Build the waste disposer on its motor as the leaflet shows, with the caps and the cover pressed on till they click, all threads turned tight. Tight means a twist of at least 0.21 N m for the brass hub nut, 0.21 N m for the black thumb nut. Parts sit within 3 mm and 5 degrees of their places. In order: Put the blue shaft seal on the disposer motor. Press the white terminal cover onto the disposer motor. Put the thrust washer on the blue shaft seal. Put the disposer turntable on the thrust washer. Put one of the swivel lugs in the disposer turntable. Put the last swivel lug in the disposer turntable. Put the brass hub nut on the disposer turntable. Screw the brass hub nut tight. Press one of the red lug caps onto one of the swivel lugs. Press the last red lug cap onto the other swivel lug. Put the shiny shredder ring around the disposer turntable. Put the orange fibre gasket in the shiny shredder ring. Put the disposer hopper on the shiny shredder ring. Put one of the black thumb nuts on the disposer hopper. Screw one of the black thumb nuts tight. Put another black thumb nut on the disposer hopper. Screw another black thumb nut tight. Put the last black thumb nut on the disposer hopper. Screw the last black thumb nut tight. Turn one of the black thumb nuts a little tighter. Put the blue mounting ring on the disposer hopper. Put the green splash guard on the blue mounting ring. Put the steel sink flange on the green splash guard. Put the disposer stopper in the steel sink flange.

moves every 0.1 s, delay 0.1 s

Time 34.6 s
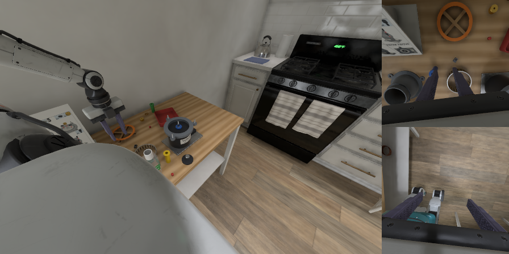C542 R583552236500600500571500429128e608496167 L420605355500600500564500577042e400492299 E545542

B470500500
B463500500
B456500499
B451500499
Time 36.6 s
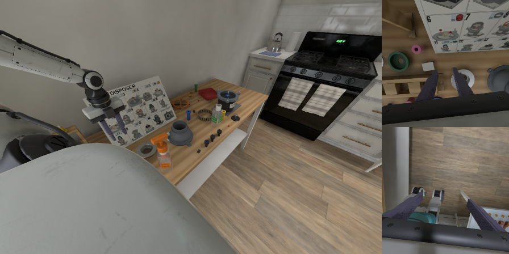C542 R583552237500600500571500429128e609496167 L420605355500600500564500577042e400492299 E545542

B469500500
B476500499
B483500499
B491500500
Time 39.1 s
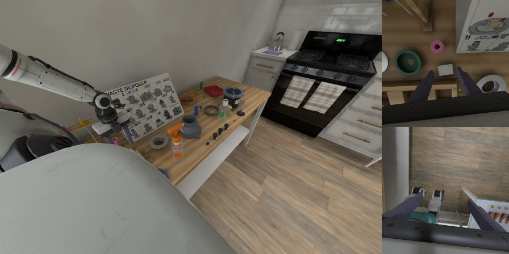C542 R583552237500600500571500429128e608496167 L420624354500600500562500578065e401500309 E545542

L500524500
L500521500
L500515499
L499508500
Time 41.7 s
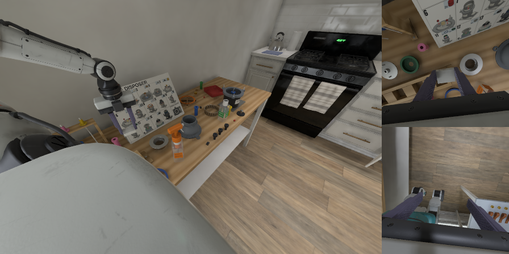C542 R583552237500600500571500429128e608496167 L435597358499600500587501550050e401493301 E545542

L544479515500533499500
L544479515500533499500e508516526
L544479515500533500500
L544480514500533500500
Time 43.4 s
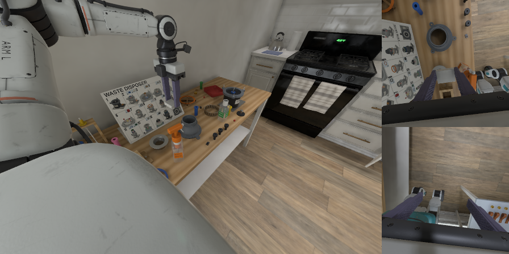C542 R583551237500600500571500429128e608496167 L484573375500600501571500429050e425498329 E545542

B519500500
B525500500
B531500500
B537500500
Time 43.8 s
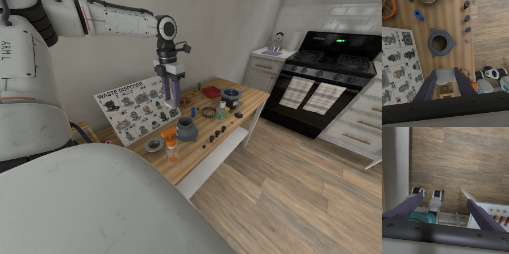C542 R583551237500600500571500429128e607496166 L484573375500600501571500429050e423498328 E545542

B543500500
B548500500
B552500500
B557500500
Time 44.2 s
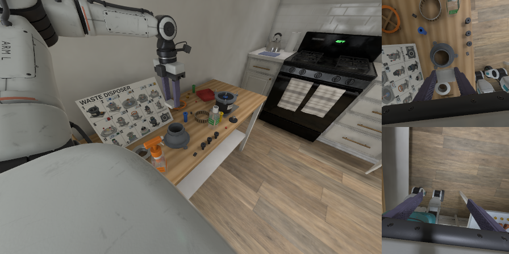C542 R583551237500600500571500429128e606496165 L484573375500600501571500429050e422498327 E545542

B561500500
B564500500
B566500500
B568500500
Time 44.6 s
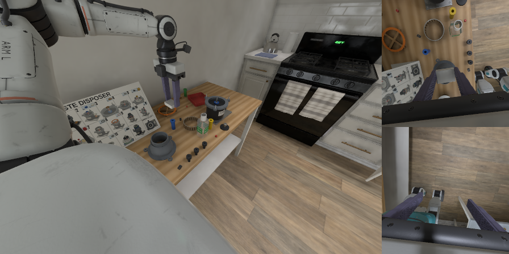C542 R583551237500600500571500429128e606496164 L484573375500600501571500429050e422498326 E545542

B570500500
B571500500
B571500500
B571500500
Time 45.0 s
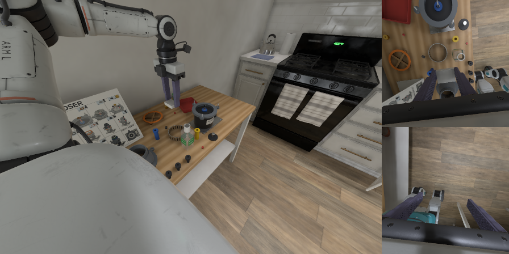C542 R583552237500600500571500429128e606496164 L484573375500600501571500429050e422498326 E545542

B570500500
B568500500
B565500500
B562500500
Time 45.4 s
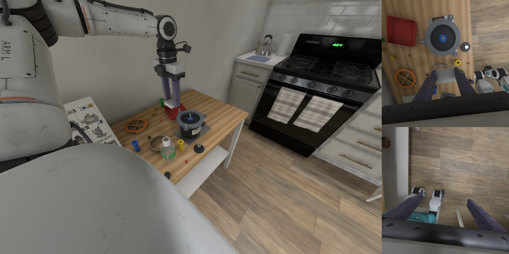C542 R583552237500600500571500429128e606496164 L484573375500600501571500429050e422498326 E545542

B558500500
B555500500
B550500500
B545500500
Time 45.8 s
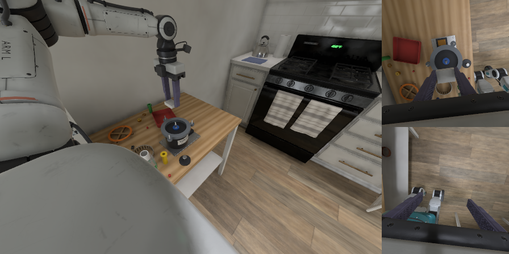C542 R583552237500600500571500429128e606496165 L484573375500600501571501429050e422498327 E545542

B540500500
B534500500
B528500500
B522500500
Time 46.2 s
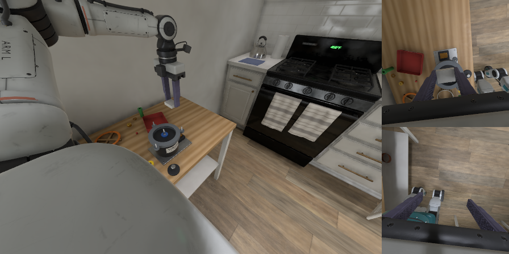C542 R583552236500600500571500429128e607496166 L484573375500600501571501429050e423498327 E545542

B515500500
B508500500
hold
hold
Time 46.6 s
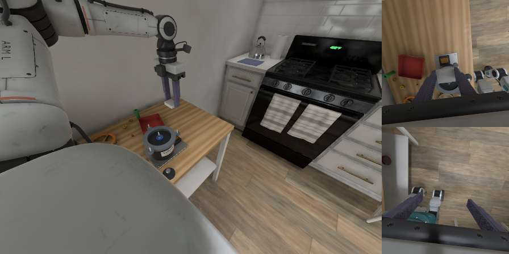C542 R583552236500600500571500429128e608496167 L484573375500600501571500429050e424498328 E545542

hold
hold
hold
L500509503
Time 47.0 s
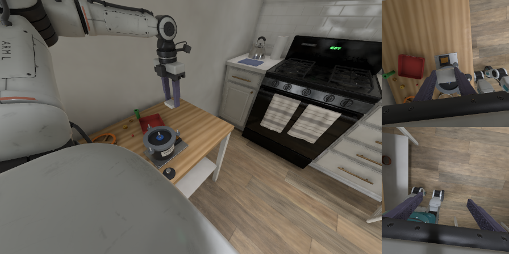C542 R583552237500600500571500429128e608496167 L484573375500600501571501429050e424498329 E545542

L501520505
L502535507500499500500
L502546508
L501552506
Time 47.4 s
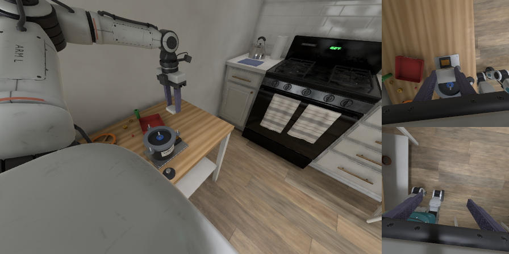C542 R583552237500600500571500429128e608496167 L484585377500600500571501430050e426500331 E545542

L500552503
L500552500
L500550499
L498542498
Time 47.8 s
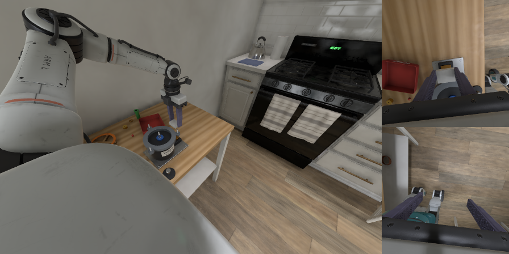C542 R583551237500600500571500429128e608496167 L484608378499600500571501430050e430507336 E545542

L496532497
L496524496
L497517496
L498511498
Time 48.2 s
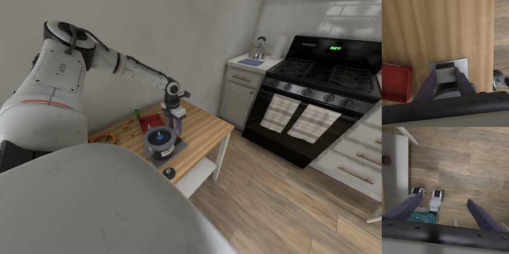C542 R583551237500600500571500429128e608496167 L483622377500600501571501430050e433513339 E545542

L499507499
hold
hold
hold
L500500501499500500500
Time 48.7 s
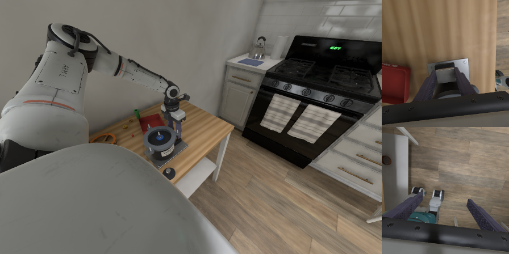C542 R583552237500600500571500429128e608496167 L483624376500600501572501430050e433514339 E545542

L500501501497500501500
L500501502496500501500
L500501503495500501500
L499502502495500501500
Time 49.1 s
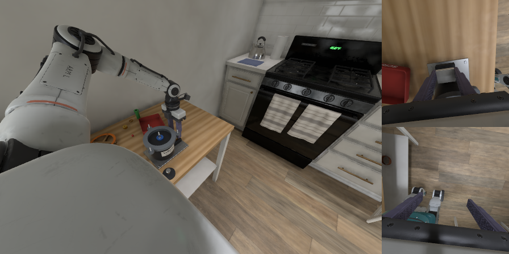C542 R583552237500600500571500429128e608496167 L482624377499600496572498430050e435515340 E545542

L500503501495500501500
L501503501
L500503501499500500500
L500502500
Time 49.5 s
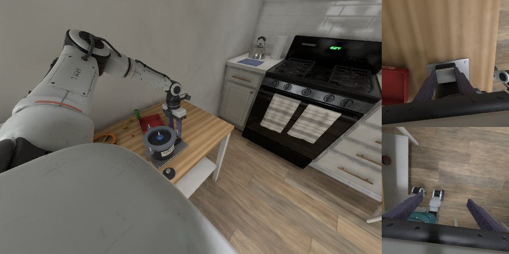C542 R583552237500600500571500429128e608496167 L483626378498599490572495430050e438517342 E545542

L500502499
L500502498
L500501497
L500500497501500500500
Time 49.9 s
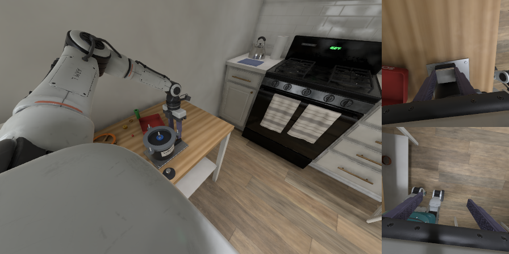C542 R583552237500600500571500429128e608496167 L483626377498599490572495430050e438517342 E545542

L500501497502500500500
L500501499505500499500
L500501500506500499500
L500501500505500498500
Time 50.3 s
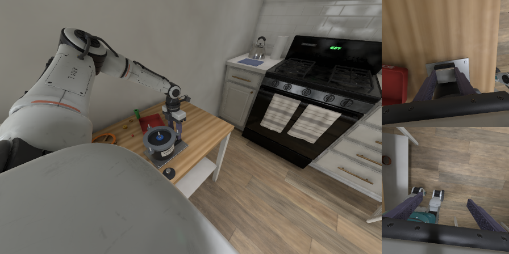C542 R583552237500600500571500429128e608496167 L483627376499600496572498430050e436516341 E545542

L500501500503500499500
L500501501502499500500
hold
L500501500
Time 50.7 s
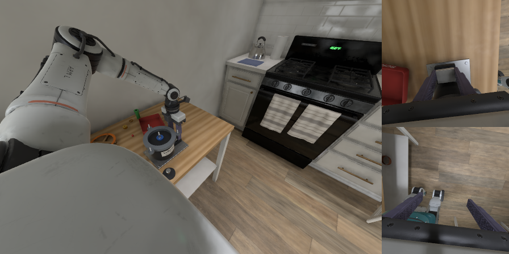C542 R583552237500600500571500429128e608496167 L482627377499600500572501431050e435515340 E545542

hold
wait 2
L500502500
L500504501
L500506501
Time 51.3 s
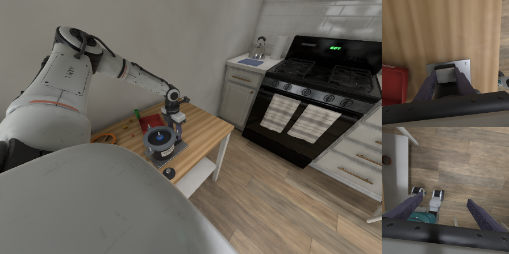C542 R583552237500600500571500429128e608496167 L483628377500600500572500431050e435515340 E545542

L500507500
L500511500
L500514500
L500514501
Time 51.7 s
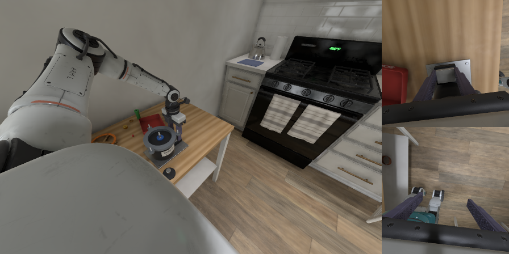C542 R583552237500600500571500429128e609496168 L483629377500600500572500431050e436516342 E545542

hold
L500511501
L500507501
L500504501
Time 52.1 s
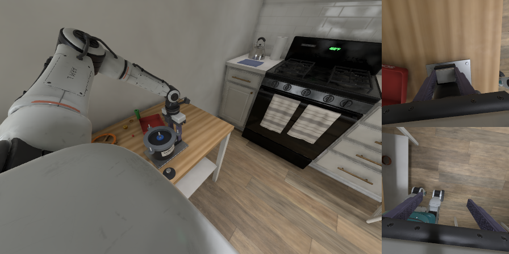C542 R583552237500600500571500429128e609496168 L483629377499600500572501431050e436516342 E545542

L500501501
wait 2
L501501501500501500510
L501501501500501500508
hold
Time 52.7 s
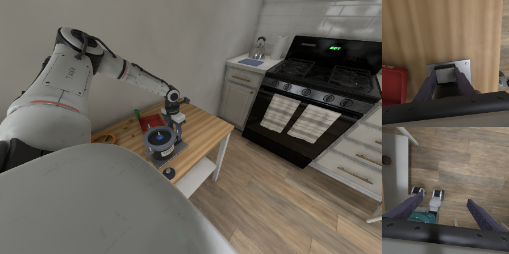C542 R583551237500600500571500429128e608496167 L482629377500600500572500431050e435516341 E545542

hold
hold
L500500500500500500500
hold
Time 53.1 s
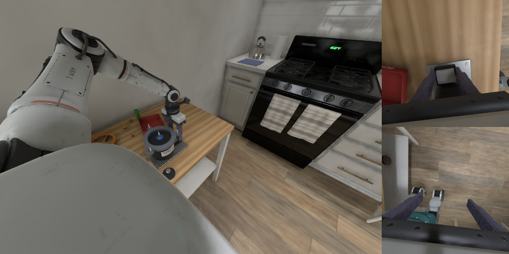C542 R583551237500600500571500429128e608496167 L483629377500600500572500430058e435516341 E545542

L499496500
L500491500
L500482500e495489495
L500472500e492487493
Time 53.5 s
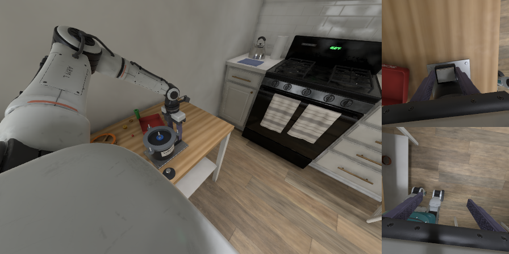C542 R583551237500600500571500429128e608496167 L483626377500600500572500430058e434515340 E545542

L500462500
L500456500
L500455499
L500459499
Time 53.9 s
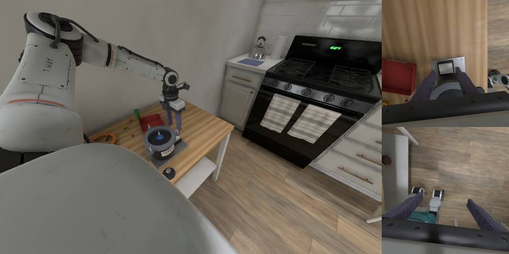C542 R583551237500600500571500429128e608496167 L483608377500600501572500430058e429509336 E545542

L500469500
L500480500
L500490501
hold
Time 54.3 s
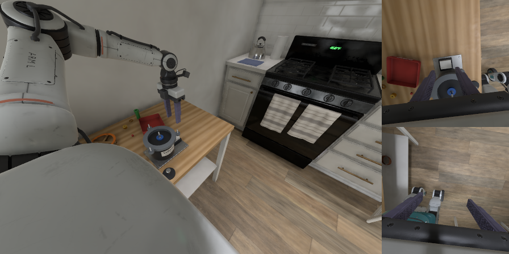C542 R583551237500600500571500429128e608496167 L483596377500600501572500430058e426505333 E545542

hold
hold
hold
Le507488498
L500500499e515476495
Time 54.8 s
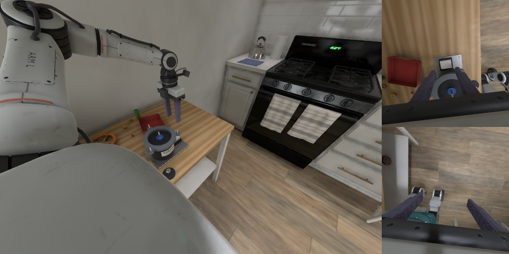C542 R583551237500600500571500429128e608496167 L483596377500600500572500430058e426505333 E545542

Le519474494
L500500500e520477494
Le521478494
Le521481494
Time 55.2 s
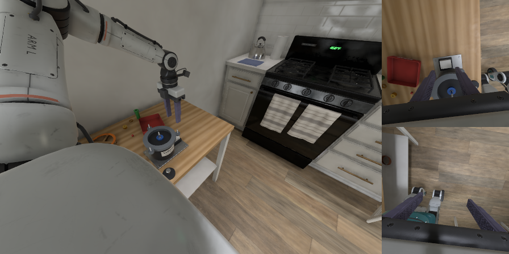C542 R583551237500600500571500429128e608496167 L483596377500600500572500430058e434494331 E545542

hold
hold
hold
L496494500500499500477
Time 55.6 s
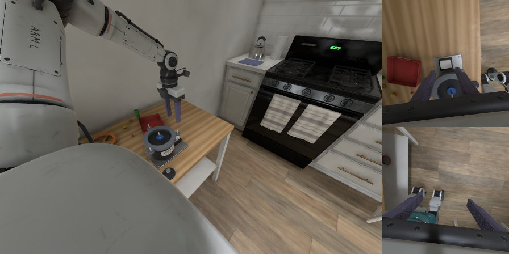C542 R583551237500600500571500429128e608496167 L483596377500600500572500430058e439490329 E545542

L490488499501497500500e482500494
L476489496502493499500e470500488
L462493494502488498500e465496481
L453497494502486497500e465494476
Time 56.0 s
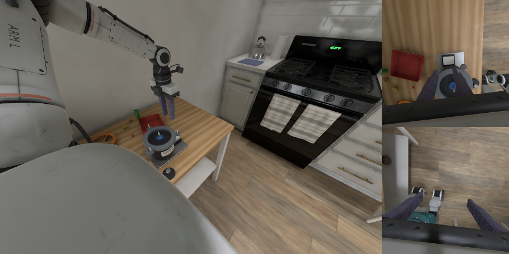C542 R583551237500600500571500429128e608496167 L475592376501600503577501436035e432489326 E545542

L449501493503484498500
L447503492504483499500
L446502493504484499500
L445502493503484499500e483491471
